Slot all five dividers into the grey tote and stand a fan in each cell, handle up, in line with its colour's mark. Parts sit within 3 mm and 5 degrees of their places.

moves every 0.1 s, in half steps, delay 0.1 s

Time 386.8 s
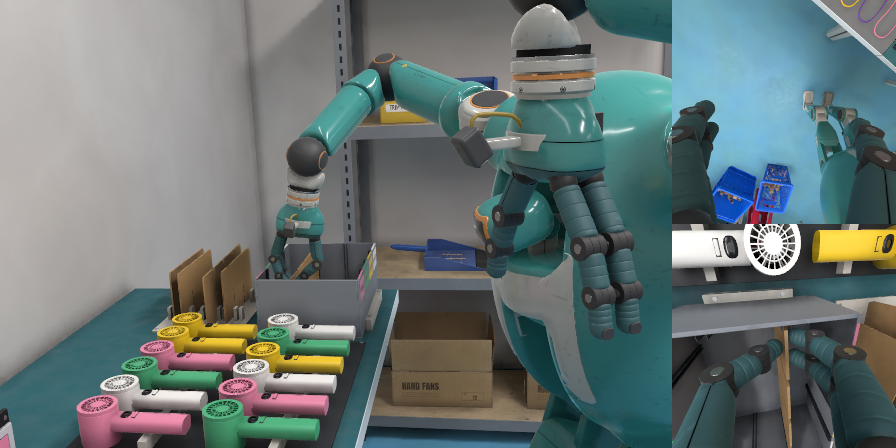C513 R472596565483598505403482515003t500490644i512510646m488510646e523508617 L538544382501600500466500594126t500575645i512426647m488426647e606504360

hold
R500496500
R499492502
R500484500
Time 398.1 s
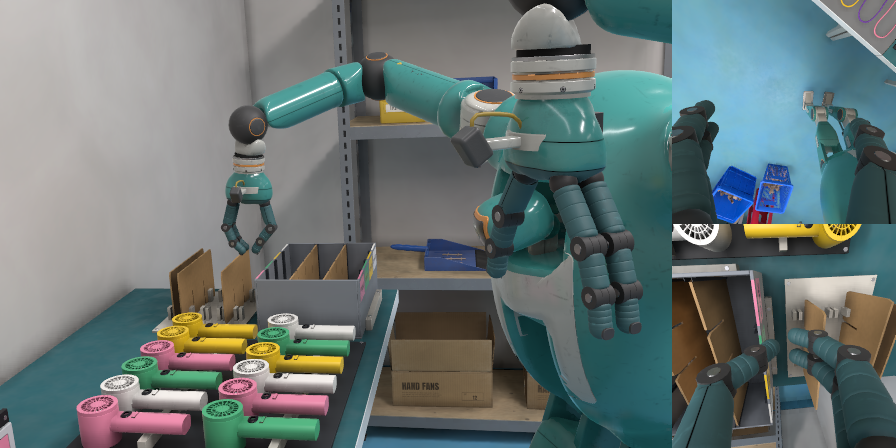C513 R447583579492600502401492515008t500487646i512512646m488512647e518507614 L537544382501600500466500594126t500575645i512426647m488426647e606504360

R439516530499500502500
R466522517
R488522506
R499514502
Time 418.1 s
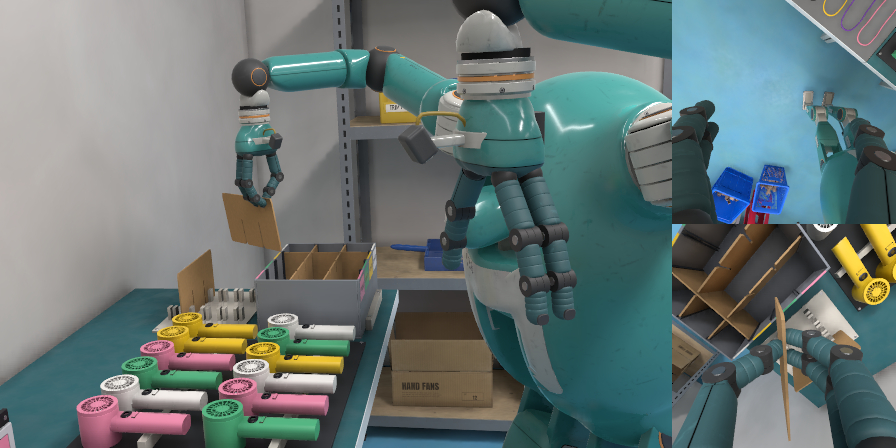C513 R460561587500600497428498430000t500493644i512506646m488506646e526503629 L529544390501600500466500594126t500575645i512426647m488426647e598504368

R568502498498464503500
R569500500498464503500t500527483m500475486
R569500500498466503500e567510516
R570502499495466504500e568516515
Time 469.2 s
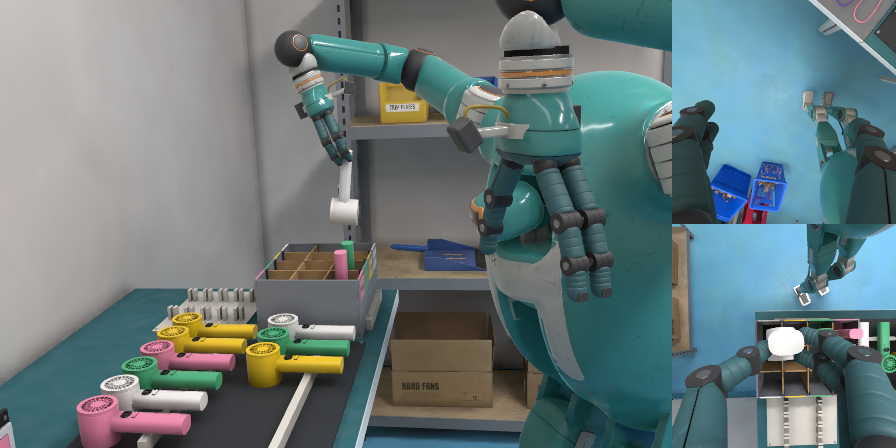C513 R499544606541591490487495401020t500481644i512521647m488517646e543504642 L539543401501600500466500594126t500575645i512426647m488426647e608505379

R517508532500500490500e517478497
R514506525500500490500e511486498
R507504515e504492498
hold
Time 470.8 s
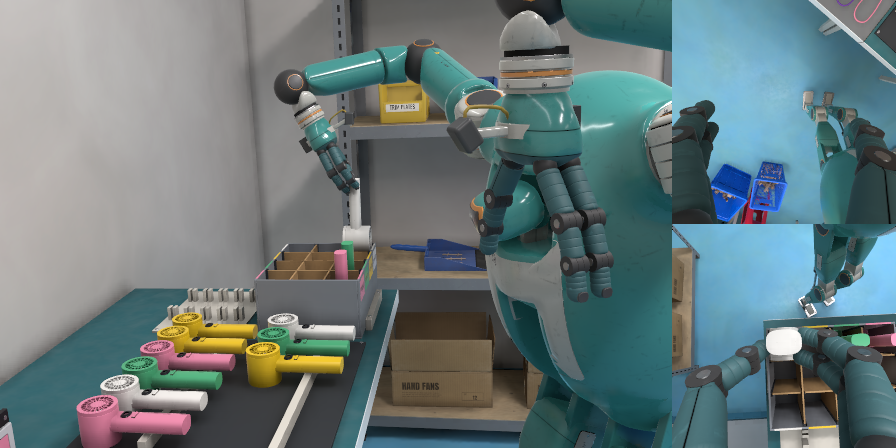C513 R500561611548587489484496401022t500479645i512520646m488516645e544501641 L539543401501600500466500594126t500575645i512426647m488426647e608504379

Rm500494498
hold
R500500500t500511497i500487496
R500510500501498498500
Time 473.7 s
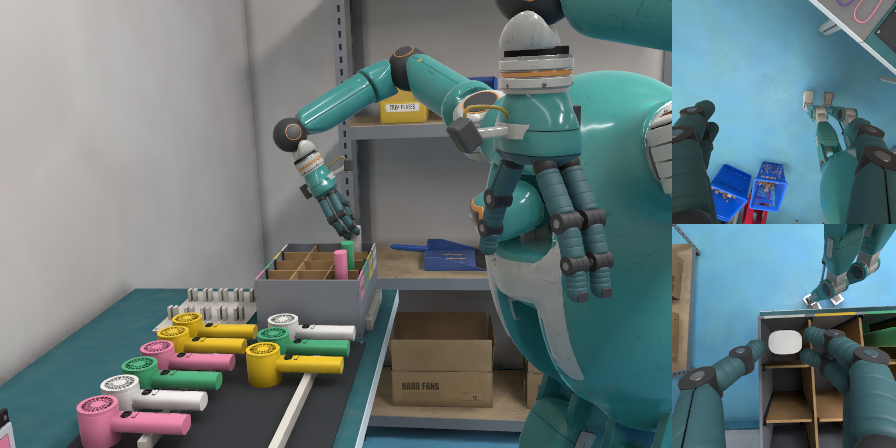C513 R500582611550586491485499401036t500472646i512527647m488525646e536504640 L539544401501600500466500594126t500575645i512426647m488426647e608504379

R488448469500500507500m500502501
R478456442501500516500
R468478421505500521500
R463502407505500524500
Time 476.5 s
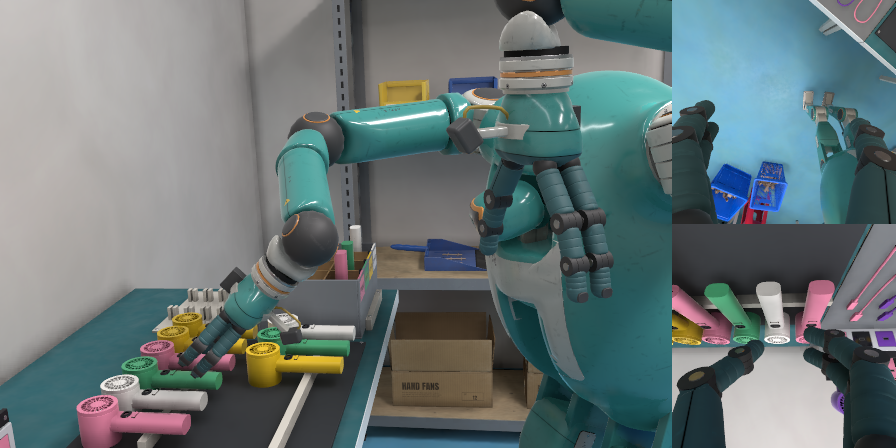C513 R446597470427567514484503401038t500472646i512527647m488527647e489533533 L539544400501600500466500594126t500575645i512426647m488426647e608505379

R483546456503498520500
R489530475502498511500
R494514491
R498506499
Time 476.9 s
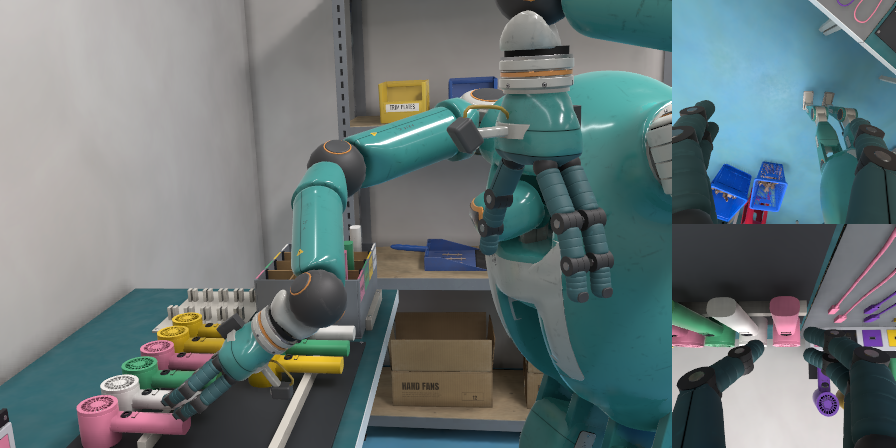C513 R443603463420559515484503401038t500472646i512527647m488527647e495540524 L539543401501600500466500594126t500575645i512426647m488426647e608505379

hold
R499502502500500500500
hold
hold
R496508502t500498500i500502500m500502500
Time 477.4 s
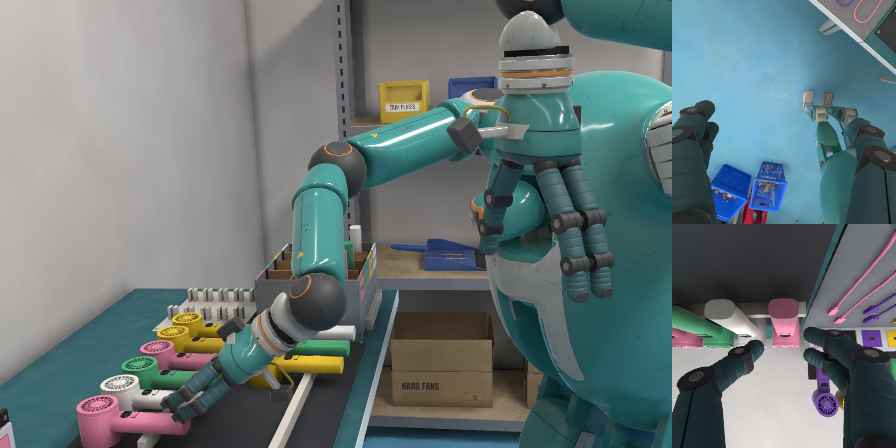C513 R443604463420559514484503401038t500472646i512527647m488527647e495540524 L539544401501600500466500594126t500575645i512426647m488426647e608505379

R492520501
R490530500
R490534500
R492530501
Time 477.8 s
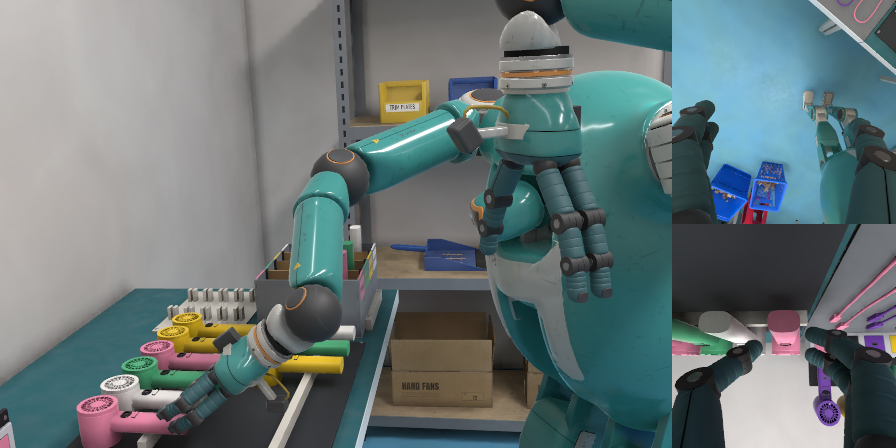C513 R441610463420559515484503401041t500470646i512529647m488529647e497545523 L539544401501600500466500594126t500575645i512426647m488426647e608505379

R494522501
R497512500
R500504500
hold
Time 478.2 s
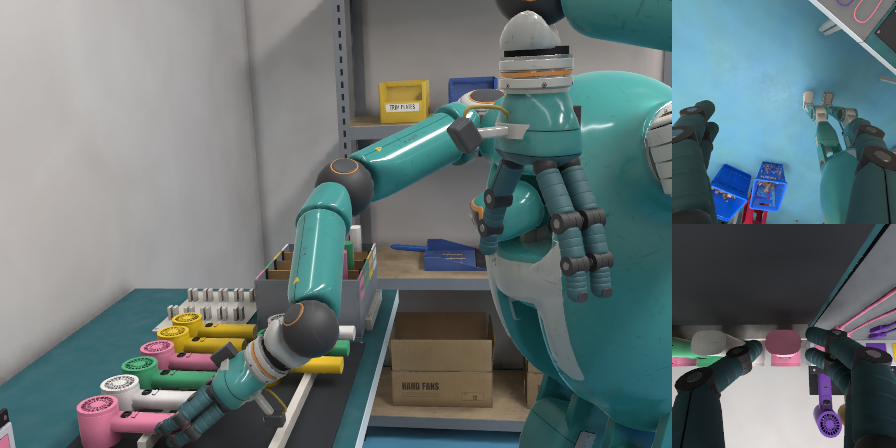C513 R440613463420559514484503401041t500470646i512529647m488529647e498547523 L540543401501600500466500594126t500575645i512426647m488426647e608505379

hold
R500500500t500509500i500491500m500491500
R500502500t500513500i500487500m500487500
Rt500513500i500487500m500487500
Rt500505499i500496499m500496499
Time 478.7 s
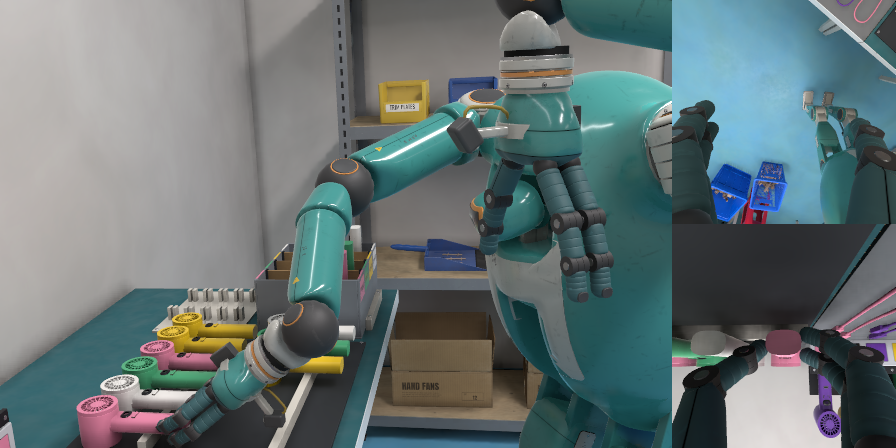C513 R440613463420559514484503401026t500478646i512522647m488521647e498547523 L540544401501600500466500594126t500575645i512426647m488426647e608505379

Rt500515493i500488495m500490496
R498500499t500526486i500480490m500482491
R498488499t500531484i500475489m500478490e497484498
R500470500501500498500t500531484i500473489m500476490
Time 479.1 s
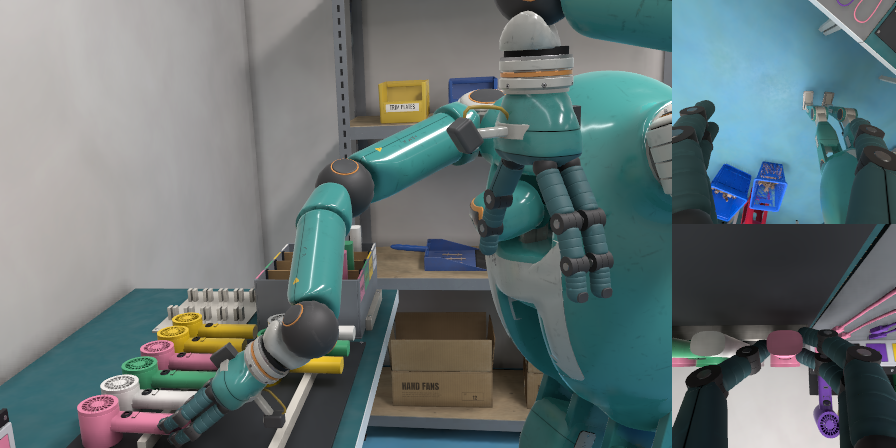C513 R440612463420559514484503401021t500481645i512521647m488518646e498546522 L539544401501600500466500594126t500575645i512426647m488426647e608505379

R499444502499500492500i500472488m500478491
R499422502497500480500
R497404500494500474500
R497398500493500468500
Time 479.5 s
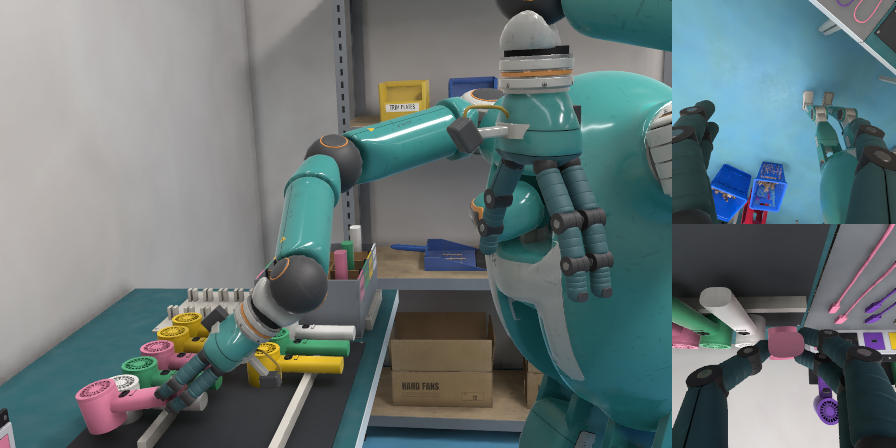C513 R440596463429569513485503401021t500481644i512521647m488517646e492534528 L539543401500600500466500594126t500575645i512426647m488426647e608505379

R498394503493500465500
R500396510493500465500e490434525
R507404527495500466500e486438537
R517416549495500469500e481450558
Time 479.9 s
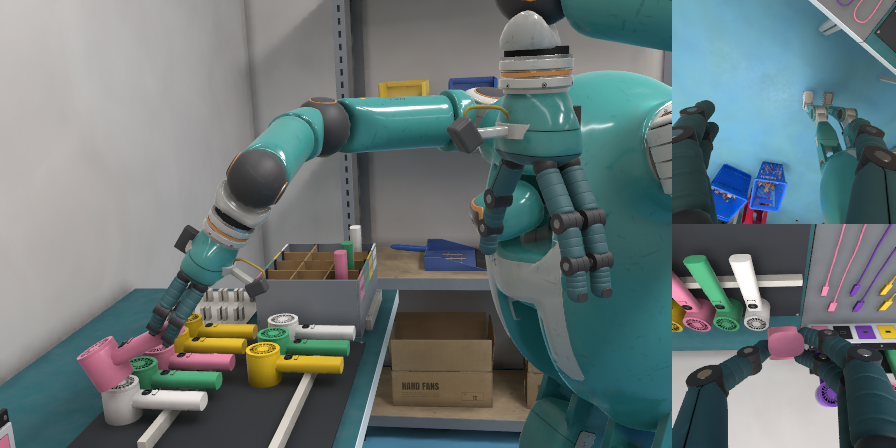C513 R441573466449586508486502401021t500481644i512521647m488517646e489520535 L539543400500600500466500594126t500575645i512426647m488426647e608505379

R524438569495500472500
R528446584495500476500
R533462591496500478500
R533464591496502478500
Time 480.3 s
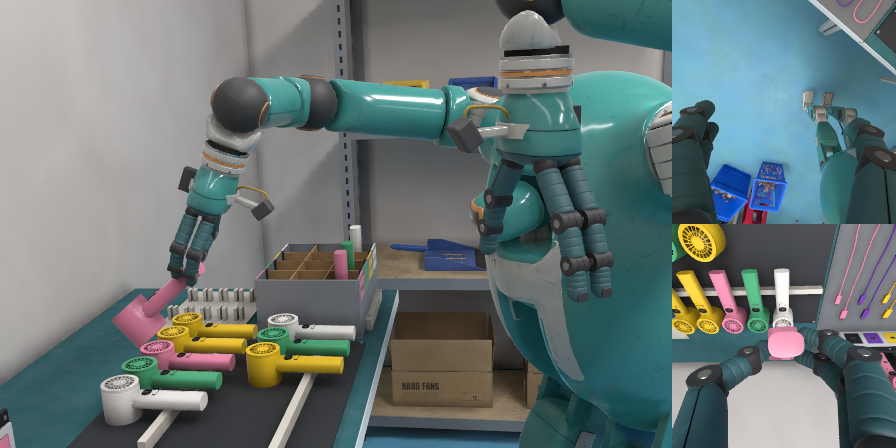C513 R447561483466594504488500401021t500481644i512521647m488517646e484514554 L539544401501600500466500594126t500575645i512426647m488426647e608505379

R533464591496502478500
R532466592496500478500
R534470593498500476500e507486589
R535474595497500473500
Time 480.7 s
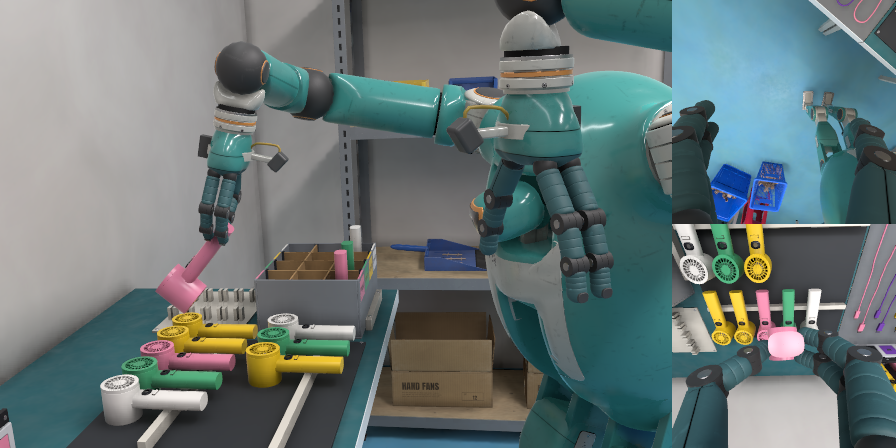C513 R455553504483598501488499401021t500481644i512521647m488517646e484511574 L539543401501600500466500594126t500575645i512426647m488426647e608505379

R534476596497502473500
R534480596495502472500
R534484596495500472500
R533488598497500470500
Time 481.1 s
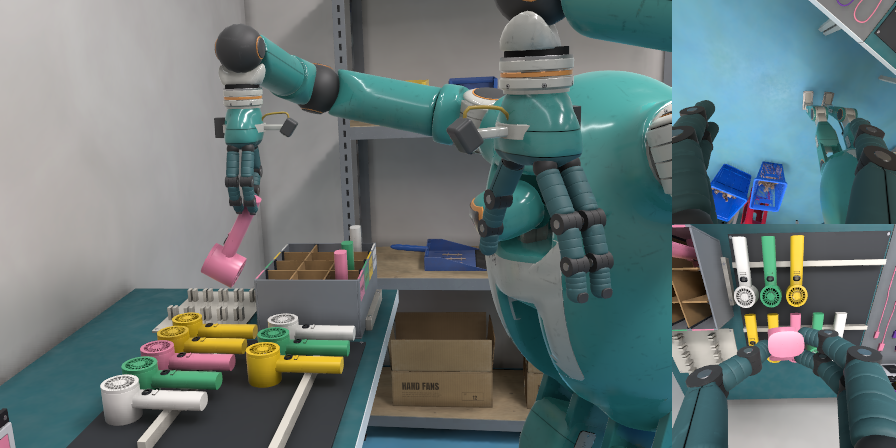C513 R463548525503600497488498401021t500481644i512521647m488517646e489510594 L539544401501600500466500594126t500575645i512426647m488426647e608505379

R533490598496500468500
R534492596493500468500
R534494596495500469500
R535494595495500469500e542496562
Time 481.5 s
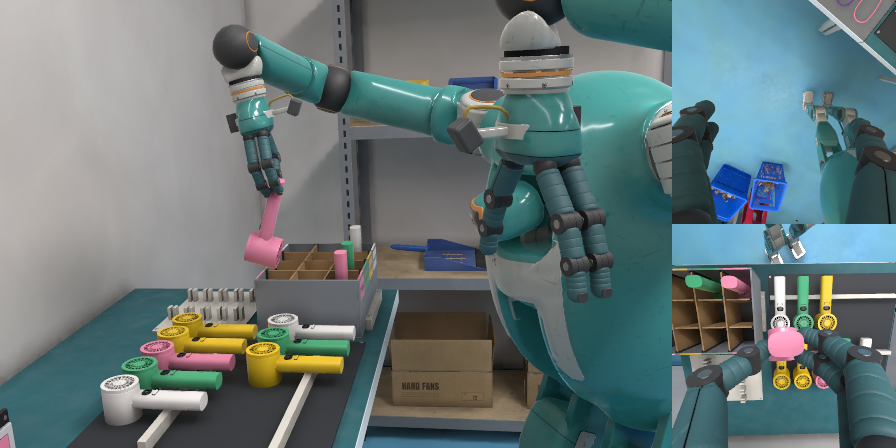C513 R470547544523597494488496401021t500481644i512521647m488517646e494511606 L539544401501600500466500594126t500575645i512426647m488426647e608505379

R533494588497500470500
R529496580497498473500
R520498558497498480500
R513498534498500489500
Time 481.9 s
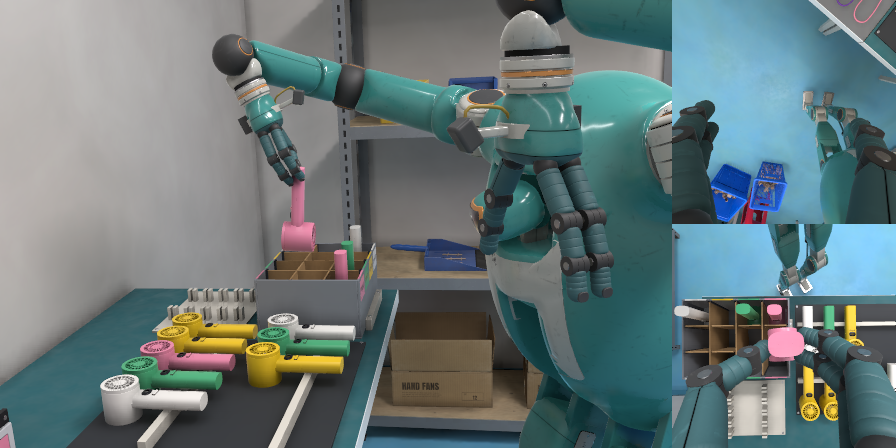C513 R477545563544589491488495401021t500481644i512521647m488517646e504511620 L540543401501600500466500594126t500575645i512426647m488426647e608505379

R507498515
R502498504501500498500
hold
R498500499
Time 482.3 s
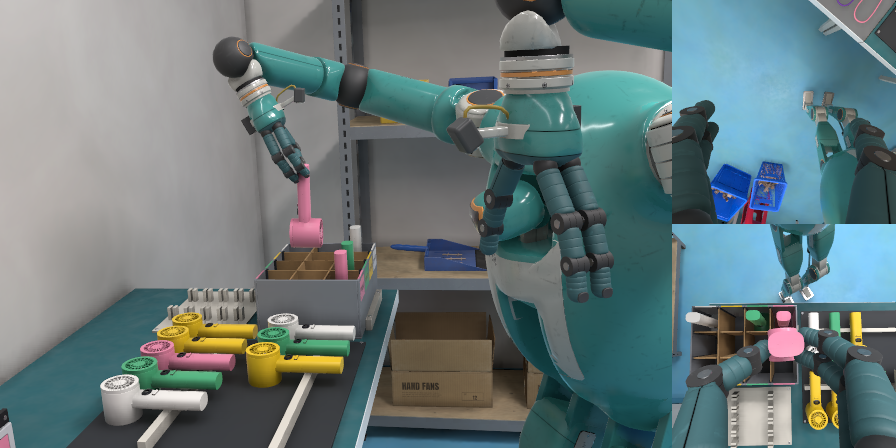C513 R478545565546588490488496401021t500481644i512521647m488517646e505511621 L540544401501600500466500594126t500575645i512426647m488426647e608505379

hold
hold
R500512500501502498500t500524489i500476491m500483494
R499528502t500521491i500479492m500486495
R497542500500502497500t500518493i500481493m500488496
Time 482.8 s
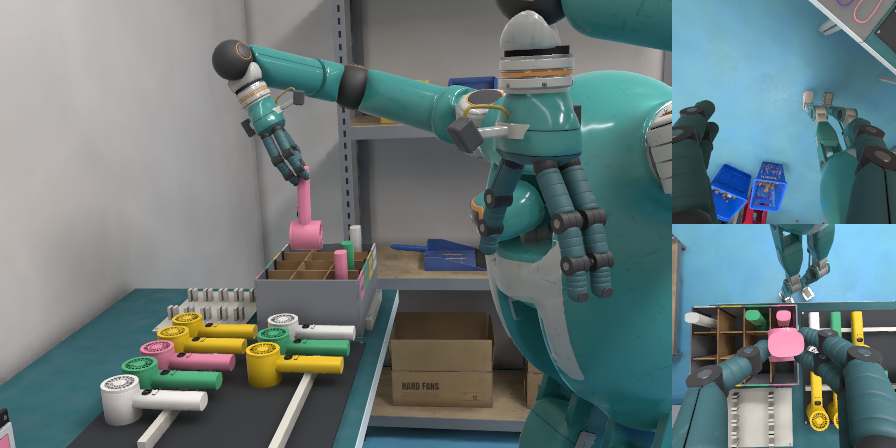C513 R478548565547588491487497401021t500481645i512521647m488517646e505512621 L540544401501600500466500594126t500575645i512426647m488426647e608505379

R497546500501504496500t500516494i500483494m500490497
R499544502t500515495i500484494m500491497
R500536500t500514495i500483494m500492497
R500528500i500484494
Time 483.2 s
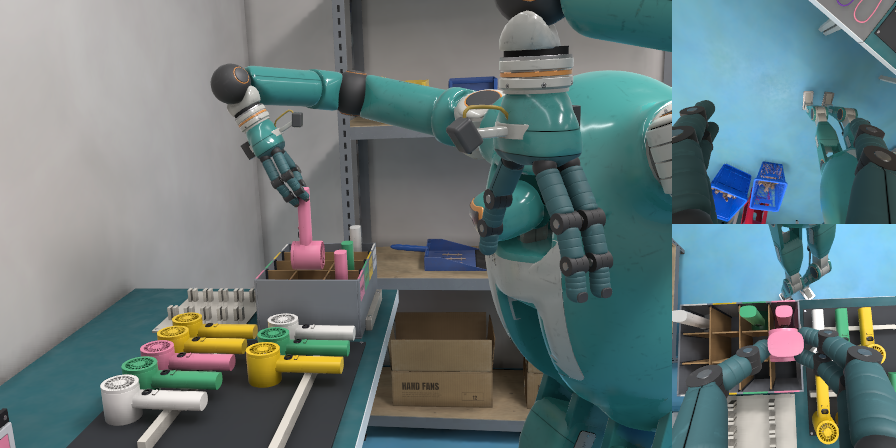C513 R478558565548587490485497401022t500480645i512521647m488517646e505515622 L539544401501600500466500594126t500575645i512426647m488426647e608505379

R500522500t500513496m500493498
R500512500i500485495
R500504500m500494498
Rt500513495i500486495
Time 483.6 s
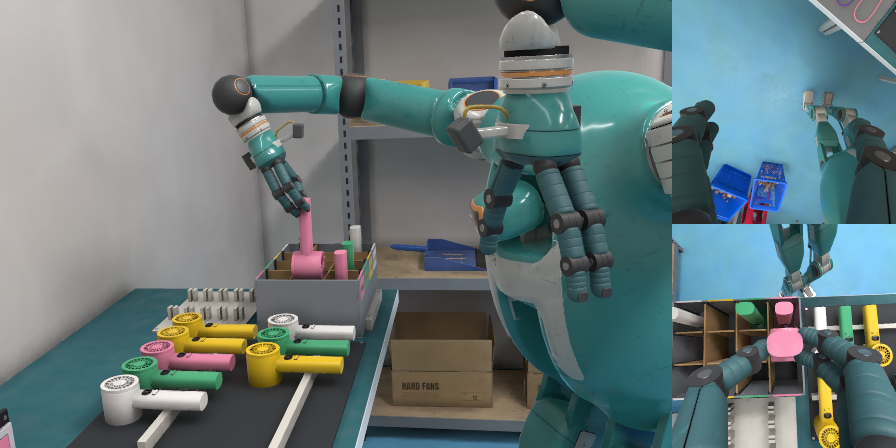C513 R478561565548587490485497401022t500480646i512521647m488517646e505516622 L539543401501600500466500594126t500575645i512426647m488426647e608505379

hold
R500500500
R500508500498502499500
R499518502500502497500
R499522502
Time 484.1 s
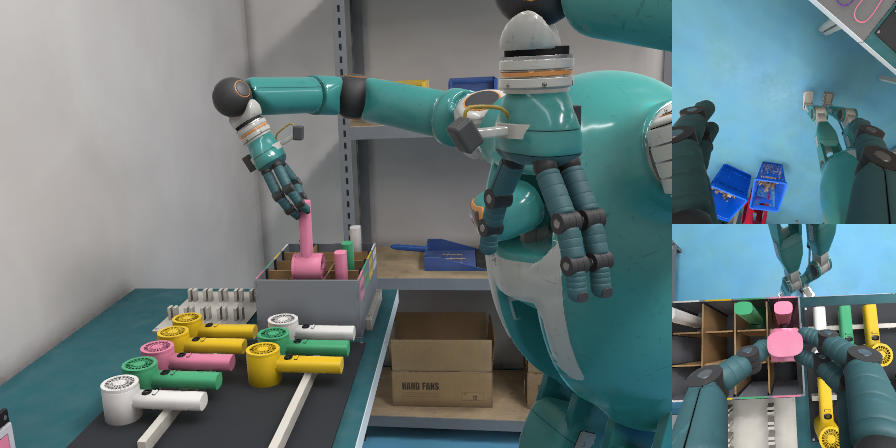C513 R478562565549587489484497401022t500480645i512521647m488517646e505516622 L540544401501600500466500594126t500575645i512426647m488426647e608505379

R498526499
R498538499
R497552500e499512502
R499558502498500499500e497514500
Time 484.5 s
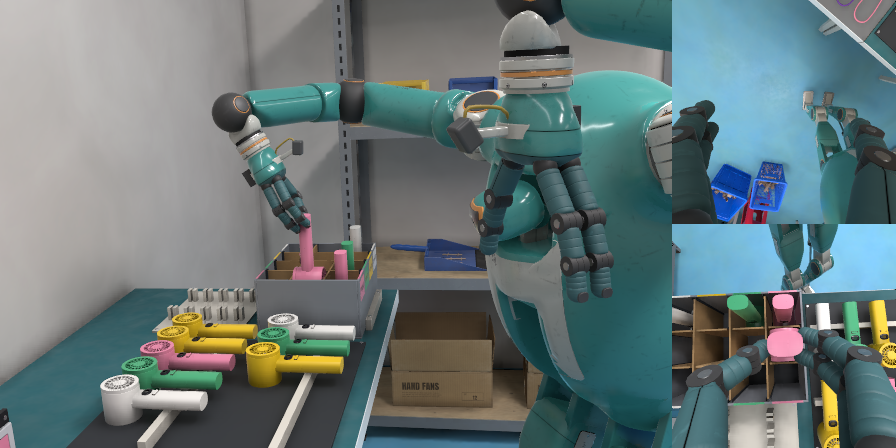C513 R477572565549586489484497401022t500480645i512521647m488517646e504519622 L539544401501600500466500594126t500575645i512426647m488426647e608505379

R499556502e494514495
R499550502501500498500e495516496
R500542500
R498530499500500500500
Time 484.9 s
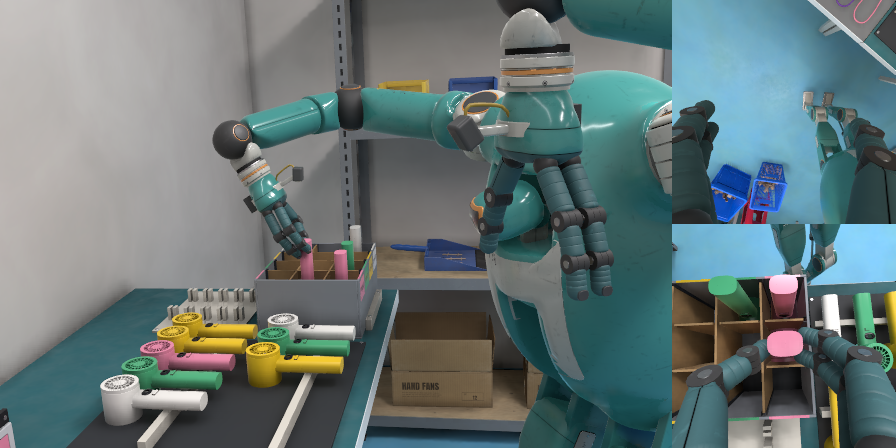C513 R477583565551586489484497401022t500480645i512521647m488517646e503523622 L540544401501600500466500594126t500575645i512426647m488426647e608505379

R497514500
R500506500
Rm500495499
hold
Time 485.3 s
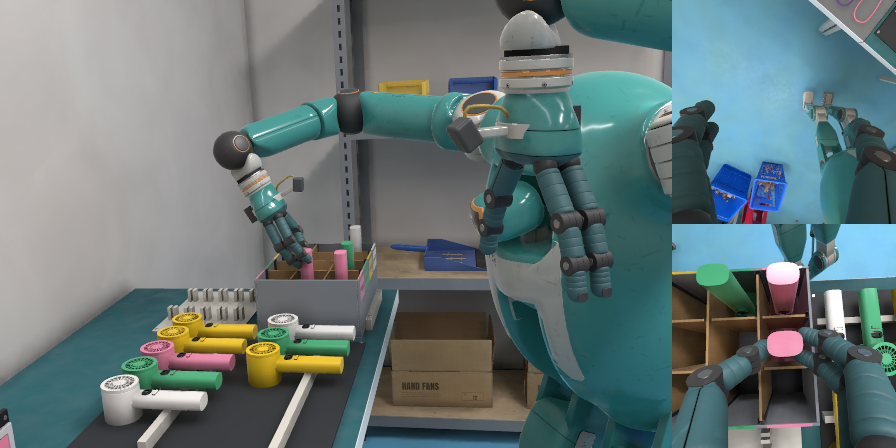C513 R477585565550586489484497401022t500480645i512521647m488517646e503524622 L540543401501600500466500594126t500575645i512426647m488426647e608505379

hold
R500502500t500506498i500493498m500497499
R500504500t500499500i500499500m500500499
Rt500498500i500501500m500501500
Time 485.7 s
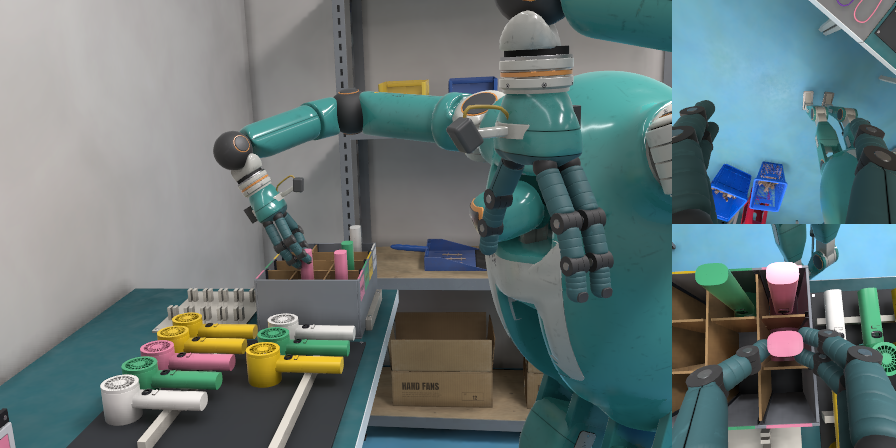C513 R477586565550586489484497401023t500479646i512521647m488518646e503524622 L539544401501600500466500594126t500575645i512426647m488426647e608505379

Rt500498500i500503500m500503500
Rt500497500i500504500m500504500
R500498500t500494500i500506500m500508501
R500492500t500495500i500504500
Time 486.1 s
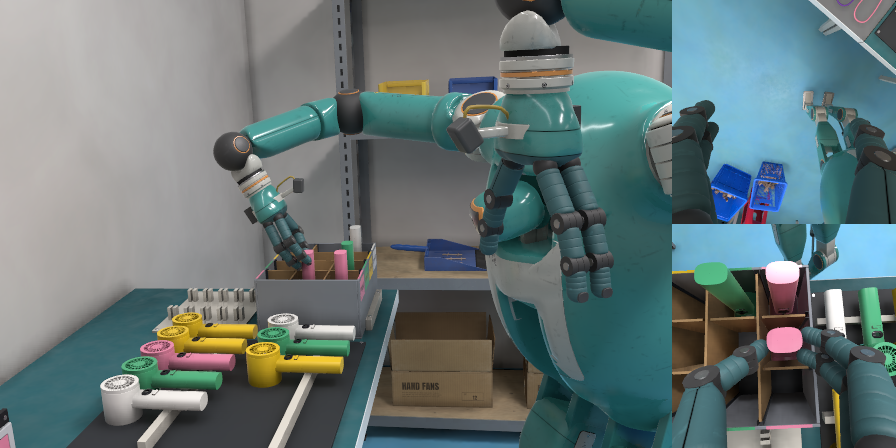C513 R477586565550586489484497401031t500475646i512525647m488522646e503524622 L539544401501600500466500594126t500575645i512426647m488426647e608505379

R500484500
R500468500m500503500
R498456496
R492452477503500510500
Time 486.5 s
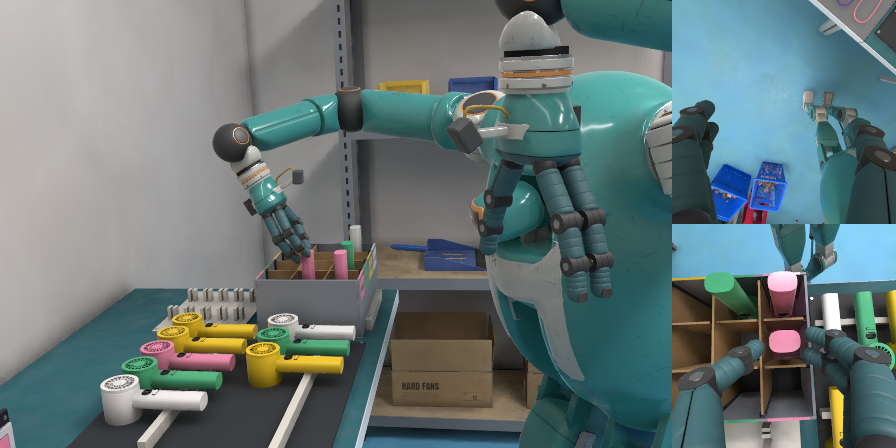C513 R477579565550586489484497401038t500472646i512528647m488527647e503522622 L540543401501600500466500594126t500575645i512426647m488426647e608505379

R486458455505500521500
R478482438506500529500
R475506428505500534500
R475514422507500535500
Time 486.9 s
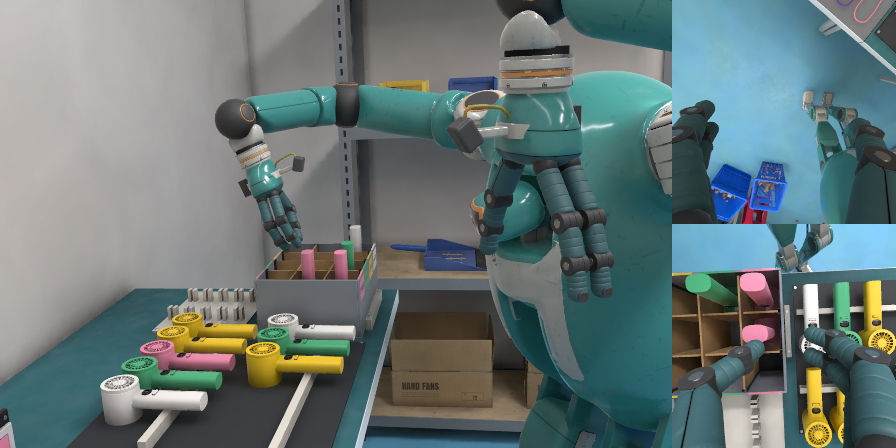C513 R473574554535593492484498401038t500472646i512528647m488527647e501520619 L540544401501600500466500594126t500575645i512426647m488426647e608505379

R475514422507500535500e470500459
R475516422506498536500
R473518424506498536500
R473518424507500535500
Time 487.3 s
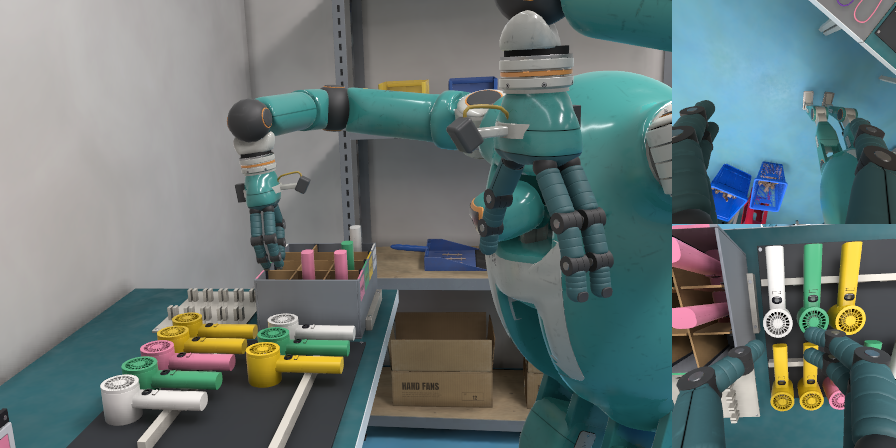C513 R466578535505600498485499401038t500472646i512528647m488527647e492522606 L540543401501600500466500594126t500575645i512426647m488426647e608505379

R473516424507500535500
R476516424506500536500
R476518424506500536500
R475518425507500535500
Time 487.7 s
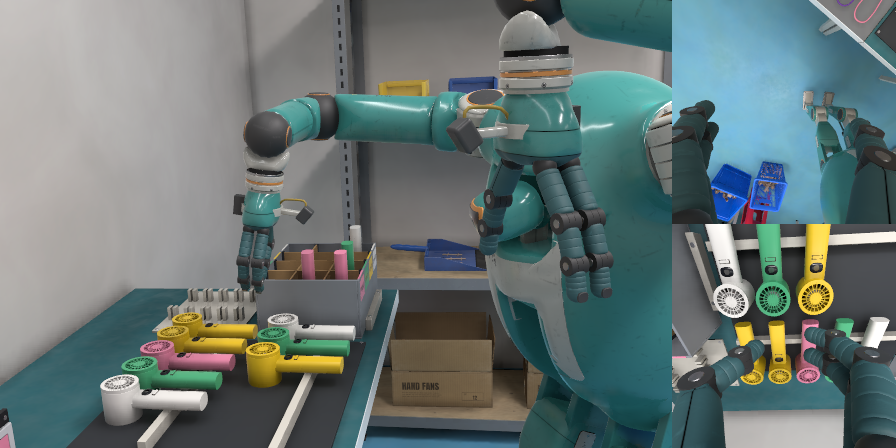C513 R461582520482598503485500401038t500472646i512528647m488527647e487524595 L539544401501600500466500594126t500575645i512426647m488426647e608505379

R473516424507500535500e480506419
R473518424506500536500
R475518425506498536500
R477522426509498536500
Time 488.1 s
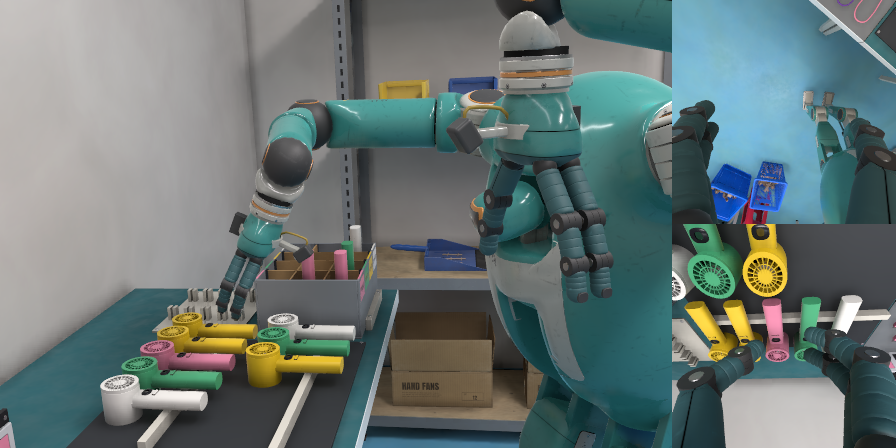C513 R454586502453588508485501401038t500472646i512528647m488527647e482527572 L539544401501600500466500594126t500575645i512426647m488426647e608505379

R475528428509500536500
R476536431506500536500
R478544438506500536500
R484556447505498534500
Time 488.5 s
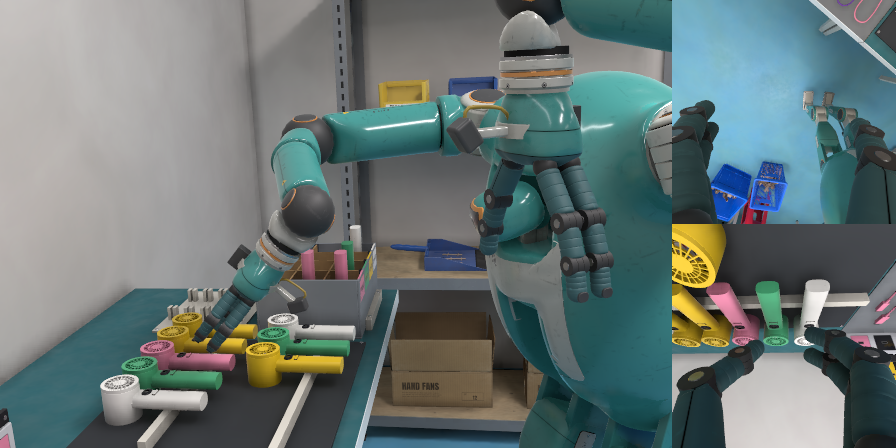C513 R448594486432572513484503401038t500472646i512528647m488527647e483534552 L539544400501600500466500594126t500575645i512426647m488426647e608505379

R486560458506498529500
R490548473505500521500e520532452
R494532484502500511500
R497514493501498506500
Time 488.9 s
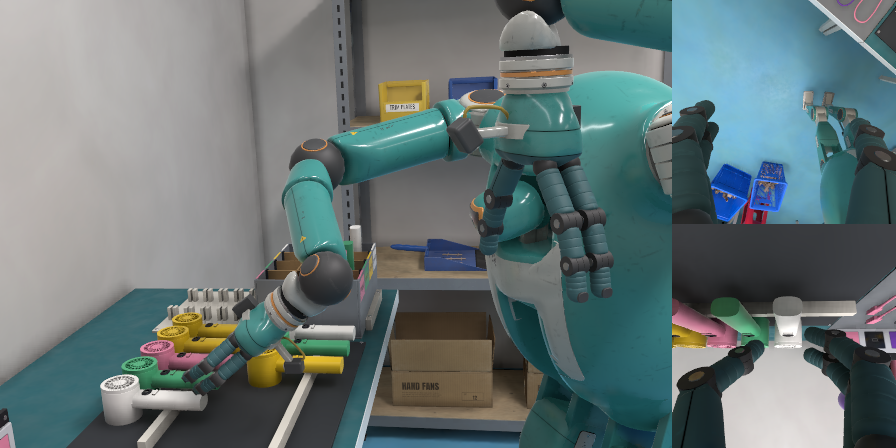C513 R446603479421559515483503401038t500472646i512528647m488527647e488541541 L540543400500600500466500594126t500575645i512426647m488426647e608504379

hold
hold
hold
R496508499t500498500i500501500m500502500
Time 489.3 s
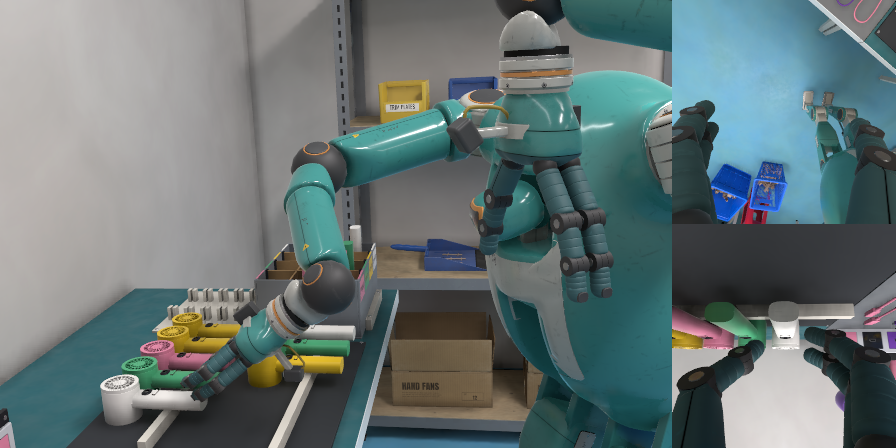C513 R446604479420558515484503401038t500472646i512528647m488527647e488542541 L539544401501600500466500594126t500575645i512426647m488426647e608505379

R492516501
R489526502
R487532501
R490528500
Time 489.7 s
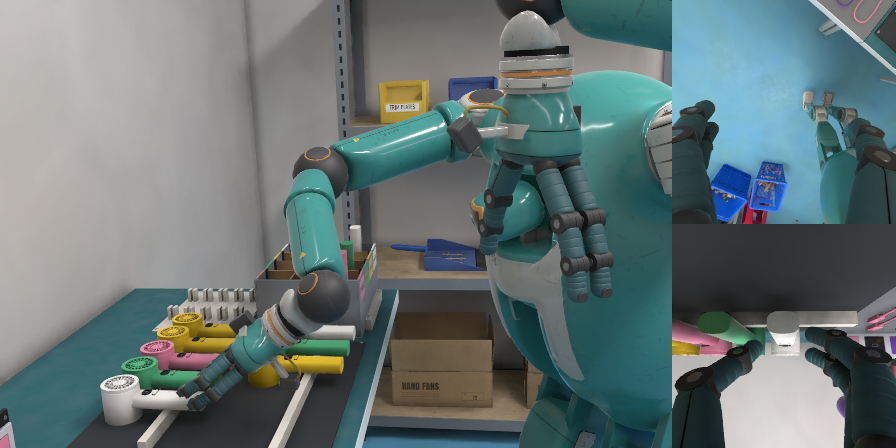C513 R443609479420559515484503401041t500470646i512528647m488529647e489545540 L539544401501600500466500594126t500575645i512426647m488426647e608505379

R494520501
R497510500
hold
R500500500
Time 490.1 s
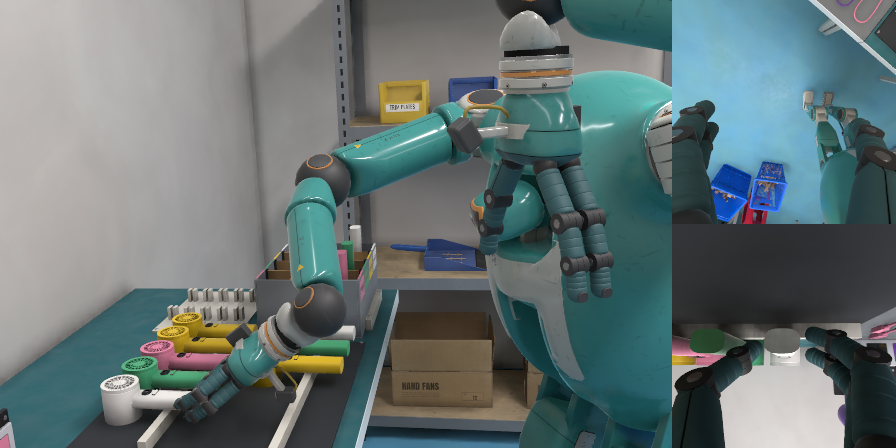C513 R442612479420559515484503401041t500470646i512529647m488529647e489547540 L540543401501600500466500594126t500575645i512426647m488426647e608505379

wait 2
Re500508503
R501500498e501520508
Rt500502500i500497500m500498500e502528511
Rt500510500i500489500m500490500
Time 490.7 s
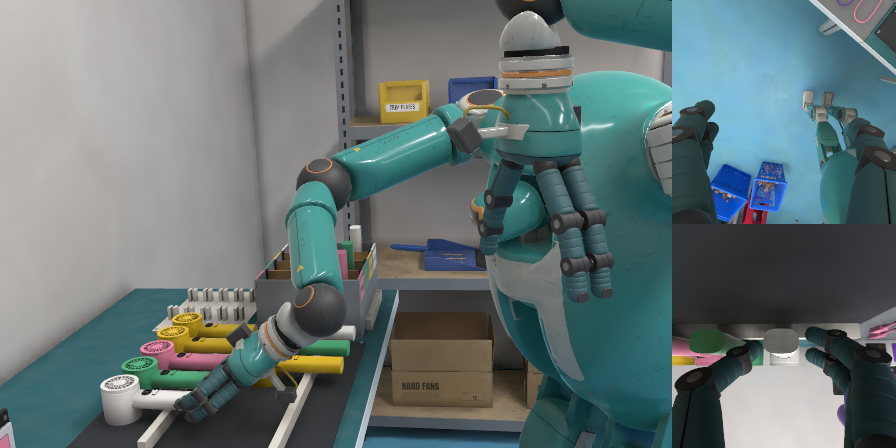C513 R443612479421559515484503401041t500470646i512528647m488529647e489551541 L539544401501600500466500594126t500575645i512426647m488426647e608505379

R499502502t500512500i500487500m500488500
Rt500513500i500488500m500488500
Rt500505498i500495498m500496499
Rt500517492i500486493m500490495
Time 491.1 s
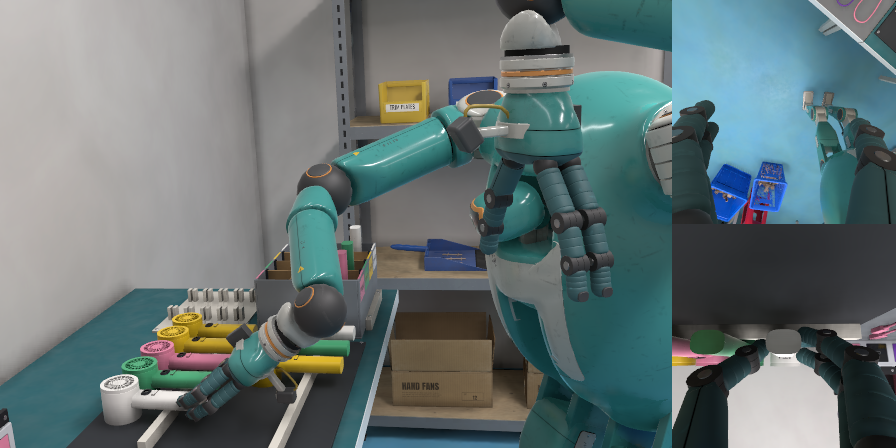C513 R442612479420559515484503401024t500478647i512521648m488519647e489551542 L540543401500600500466500594126t500575645i512426647m488426647e608505379

Rt500527485i500477489m500482491
R500490500t500530484i500475489m500479491
R501476498t500526487i500476490m500483493
R500448500497500493500t500523490i500477491m500485495
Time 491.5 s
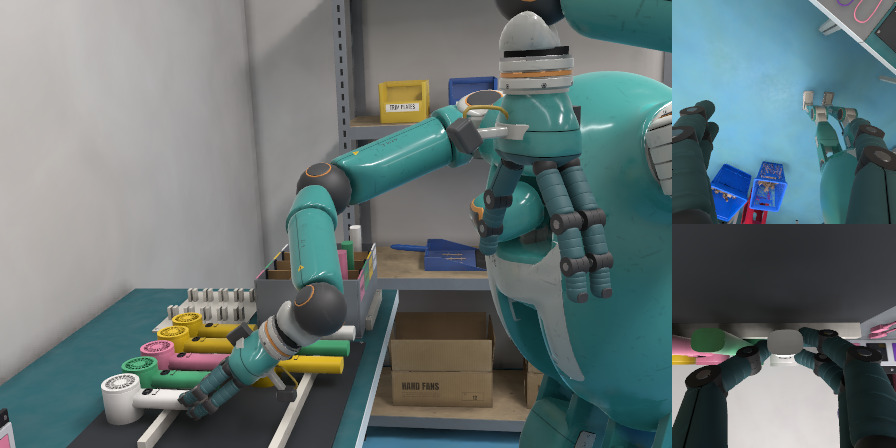C513 R442610479420559514484503401021t500481644i512521647m488517645e489550542 L539544401501600500466500594126t500575645i512426647m488426647e608505379

R499422502496500482500t500520491i500479492m500487495
R497400500495500472500t500522490i500476491m500485494
R497394500495500466500t500526488i500474489m500483493
R498390503493500465500t500528486i500472488m500480492
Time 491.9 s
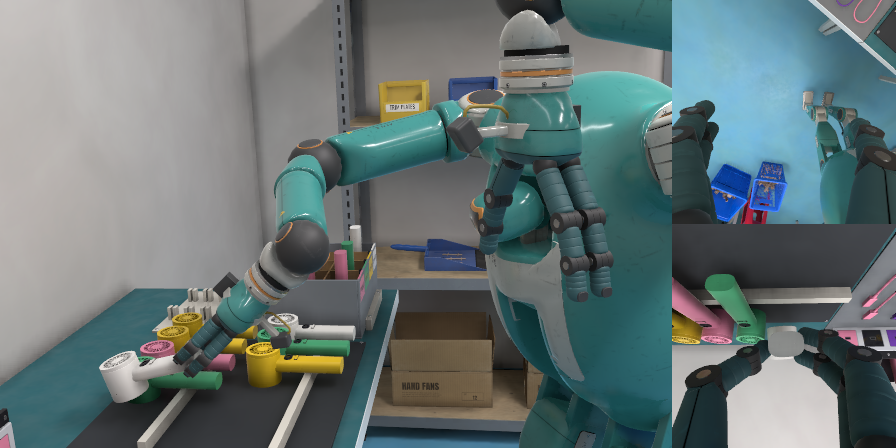C513 R442590480433573512485502401021t500481644i512521647m488517645e485538548 L540543401500600500466500594126t500575645i512426647m488426647e608505379

R500392510493500465500t500529485i500471487
R506400529493500468500
R514414552494500474500m500480491e491450553
R523432574497500480500
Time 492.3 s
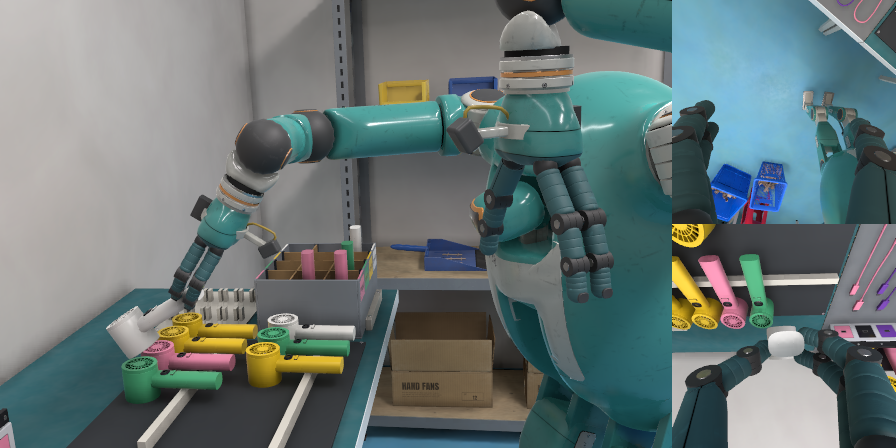C513 R444569486453588507487501401020t500481644i512521647m488517646e483526556 L539544400501600500466500594126t500575645i512426647m488426647e608505379

R528446587498500486500
R531458594499500487500
R530458595499502487500e506494588
R530458595498502489500e511492587
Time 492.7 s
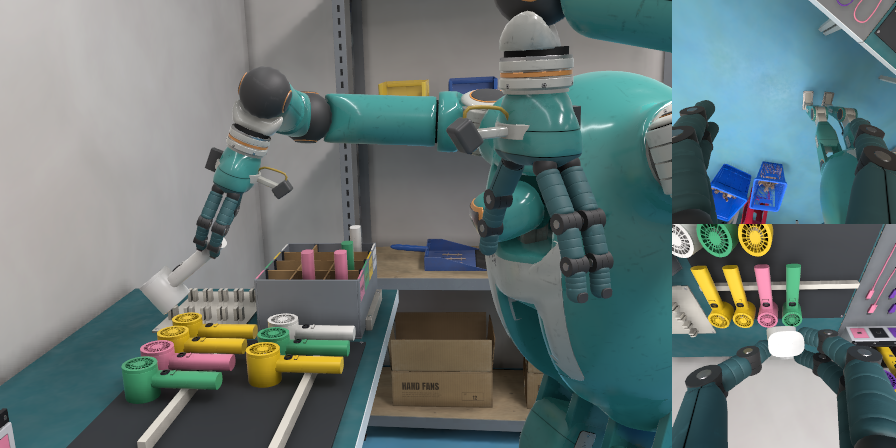C513 R451557506462592505487500401020t500481644i512521647m488517646e483522576 L539544401501600500466500594126t500575645i512426647m488426647e608505379

R530460595498500489500
R531460594499500487500
R533458595499502487500
R531460594499502487500
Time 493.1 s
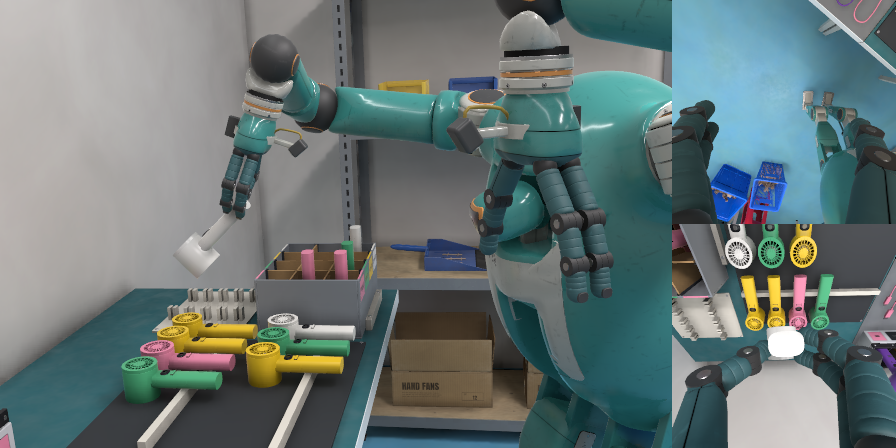C513 R458548527470595503487500401020t500481644i512521647m488517646e488518595 L539544401501600500466500594126t500575645i512426647m488426647e608505379

R530462595499500487500
R530466598498500486500
R532474599497500483500
R532484599497500483500
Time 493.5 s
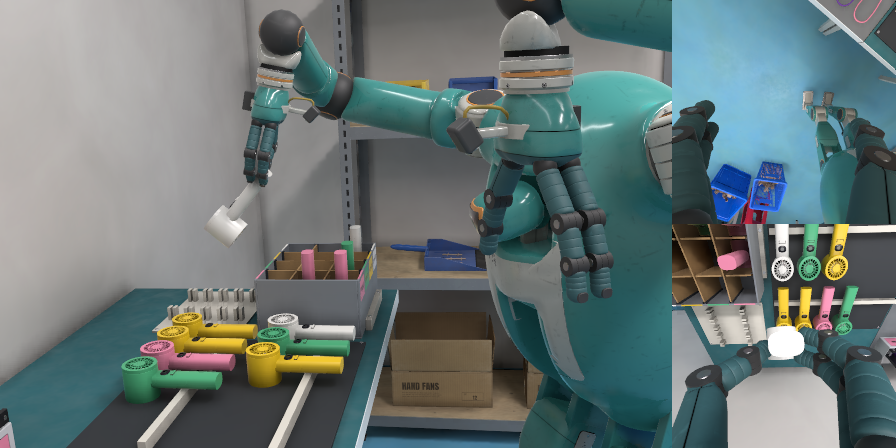C513 R465541549480598502488499401020t500481644i512521647m488517646e498514613 L539543401501600500466500594126t500575645i512426647m488426647e608505379

R532490602497500483500
R532494602498500482500
R532498602497500480500
R532500602497500480500
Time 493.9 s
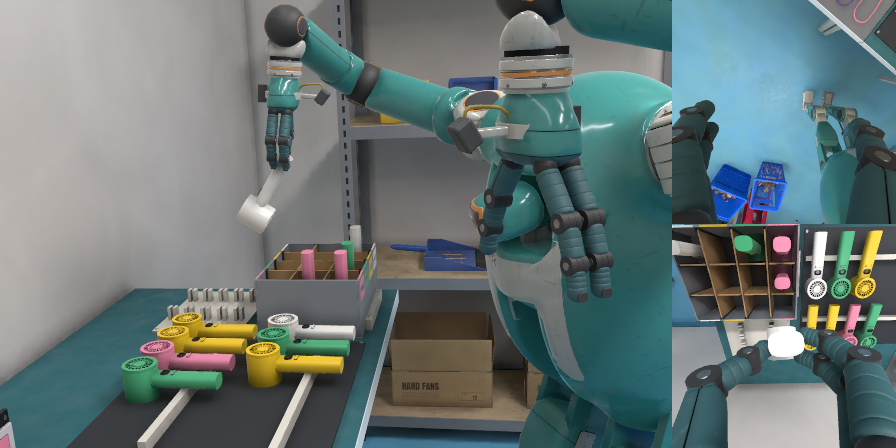C513 R472540572494600499488498401020t500481644i512521647m488517646e516509630 L539544401501600500466500594126t500575645i512426647m488426647e608505379

R534498603497500480500
R532498602497500480500
R532498602497500480500
R532500602498500482500
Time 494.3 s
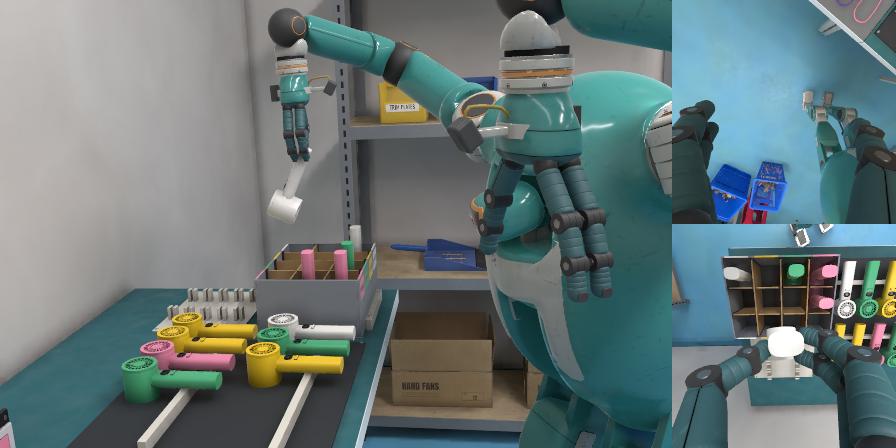C513 R480540594509600496488497401020t500481644i512521647m488517646e536499637 L540544401501600500466500594126t500575645i512426647m488426647e608505379

R534500601498500482500e554474507
R528506581496498475500
R516516553493498468500
R504520525495500472500
